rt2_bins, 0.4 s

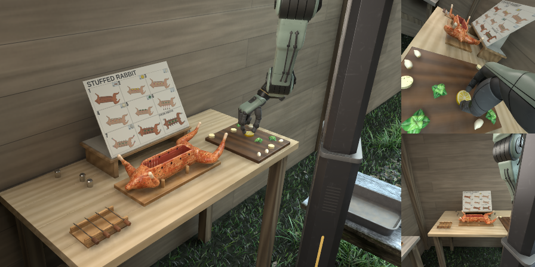R 250 -461 42, -4 6 -100, 81 59 1, 15, tips 20 32 149, 20 80 150, 8 53 90, -13 48 80. Base. Camera -15 1236 839, 25 -86 -44, -95 -30 4

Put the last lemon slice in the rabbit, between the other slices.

0 128 128 125 128 128 128 229 127 130 128 128 125 128 128 128 128 128 128 128 128 128 128
